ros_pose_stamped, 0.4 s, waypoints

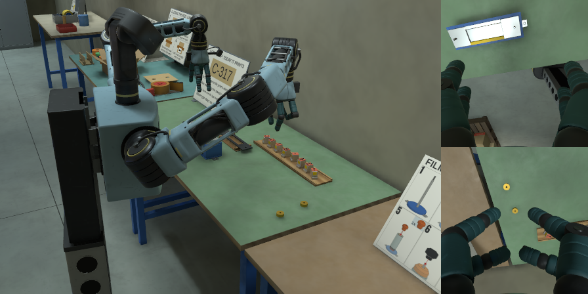R 494 -22 315, 0 0 -100, 0 100 0, 31, tips 19 -24 131, 19 23 131, -19 13 106, -19 -13 106. L 363 439 314, 0 0 -100, 0 -100 0, 112, tips 19 66 131, 19 -66 131, -19 -66 131, -19 66 131. Base. Camera -42 -1176 826, 26 87 -42, 96 -29 0
right_pose: {position: {x: 0.4942, y: -0.0219, z: 0.3153}, orientation: {x: 0.000, y: -1.000, z: 0.001, w: 0.001}}
right_gripper: {position: 0.0307}
right_thumb: {thumb_x: 0.0189, thumb_y: -0.0236, thumb_z: 0.1315}
right_index: {index_x: 0.0186, index_y: 0.0233, index_z: 0.1306}
right_middle: {middle_x: -0.0186, middle_y: 0.0126, middle_z: 0.1055}
right_ring: {ring_x: -0.0186, ring_y: -0.0126, ring_z: 0.1055}
left_pose: {position: {x: 0.3633, y: 0.4387, z: 0.3140}, orientation: {x: 1.000, y: 0.000, z: -0.001, w: 0.001}}
left_gripper: {position: 0.1117}
left_thumb: {thumb_x: 0.0186, thumb_y: 0.0661, thumb_z: 0.1311}
left_index: {index_x: 0.0186, index_y: -0.0661, index_z: 0.1310}
left_middle: {middle_x: -0.0186, middle_y: -0.0661, middle_z: 0.1310}
left_ring: {ring_x: -0.0186, ring_y: 0.0661, ring_z: 0.1310}
base: {forward: 0.0000, left: 0.0000, turn_left: 0.000}

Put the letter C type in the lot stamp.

right_pose: {position: {x: 0.4938, y: -0.0252, z: 0.3152}, orientation: {x: 0.000, y: -1.000, z: -0.001, w: 0.001}}
right_gripper: {position: 0.0314}
right_thumb: {thumb_x: 0.0189, thumb_y: -0.0237, thumb_z: 0.1315}
right_index: {index_x: 0.0186, index_y: 0.0241, index_z: 0.1308}
right_middle: {middle_x: -0.0186, middle_y: 0.0126, middle_z: 0.1052}
right_ring: {ring_x: -0.0186, ring_y: -0.0126, ring_z: 0.1052}
left_pose: {position: {x: 0.3634, y: 0.4357, z: 0.3150}, orientation: {x: 1.000, y: 0.000, z: -0.001, w: -0.001}}
base: {forward: 0.0119, left: 0.0358, turn_left: 0.036}
